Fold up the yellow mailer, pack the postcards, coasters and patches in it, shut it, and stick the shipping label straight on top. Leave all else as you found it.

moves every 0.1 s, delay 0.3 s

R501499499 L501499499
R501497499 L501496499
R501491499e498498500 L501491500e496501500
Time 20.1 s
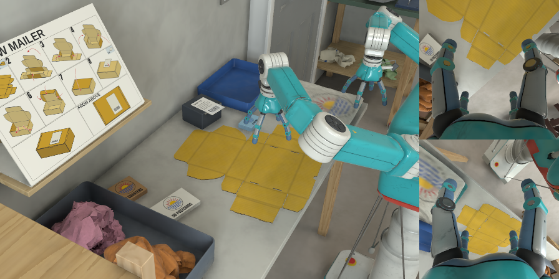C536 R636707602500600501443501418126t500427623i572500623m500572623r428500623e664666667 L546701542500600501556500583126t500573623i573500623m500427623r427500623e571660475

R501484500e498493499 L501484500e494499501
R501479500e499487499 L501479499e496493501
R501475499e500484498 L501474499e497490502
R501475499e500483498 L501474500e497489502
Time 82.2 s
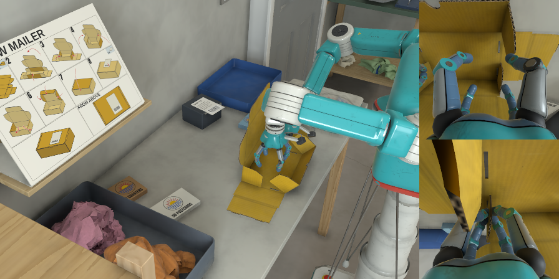C536 R566756602464592515412472462000t500495623i509500622m500507622r492500622e621675648 L553738551502600505538503408075t500544623i544500623m500456623r456500623e549646488

L482508457501502498500
L486515460501505497500
L491523464502508496500
L494530469502511496500
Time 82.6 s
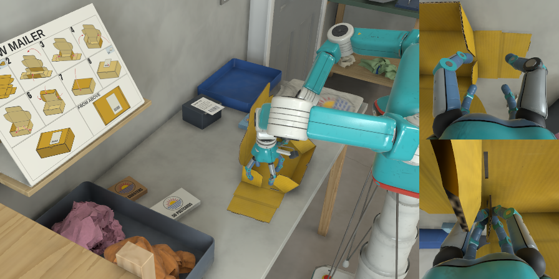C536 R566756602464592515412472462000t500495623i509500622m500507622r492500622e621675648 L544737532504599509538507408075t500544623i544500623m500455623r456500623e548644467

L496532475502510496500
L498530482501507497500e499519495
L499524491500504499500e498514503
L499518498e499511505
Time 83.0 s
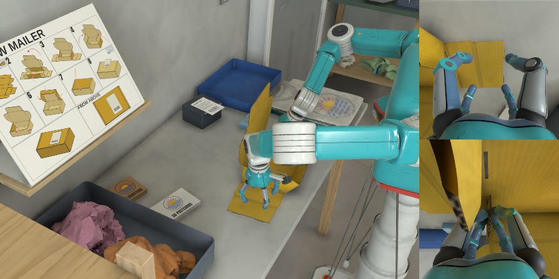C536 R566756602464592515412472462000t500495623i509500622m500507622r492500622e621675648 L541747515510599511527508404075t500544623i544500623m500455623r456500623e549651454

L500514500e499509505
L499508500
L499503500
R500510499
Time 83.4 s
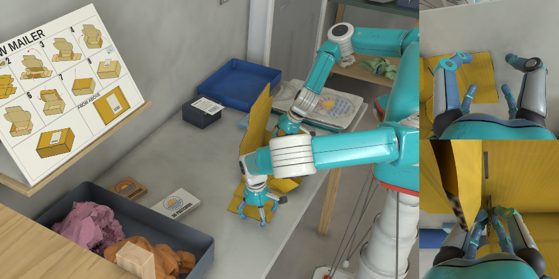C536 R566756602464592515412472462000t500495623i509500622m500507622r492500622e621675647 L540757511513599511520508402075t500544623i544500623m500455623r456500623e548658453

R500511499 Lr497500501
hold
L501502501r496500501
L502502504
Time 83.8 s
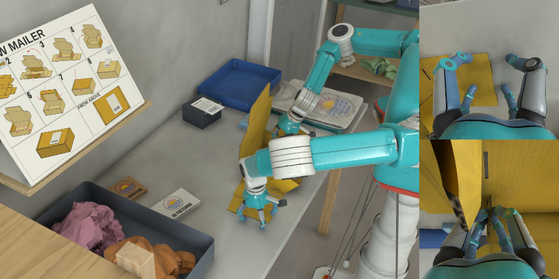C536 R566756602464592515412472462000t500495623i509500622m500507622r492500622e621675648 L540760510512599511520508402075t500544623i544500623m500455623r457500623e548659454

L503501507r496500501
L504501509r496500501
L504501510
L504502510
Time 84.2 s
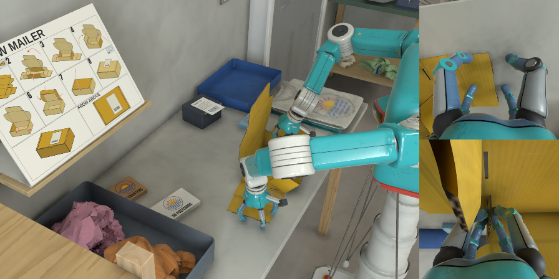C536 R566756602464592515412472462000t500495623i509500622m500507622r492500622e621675648 L541760511512599511521508402075t500544623i544500623m500455623r456500623e548659454

L504502509r499500501
L503502506r500500501
Lr501500501
Lr502500501
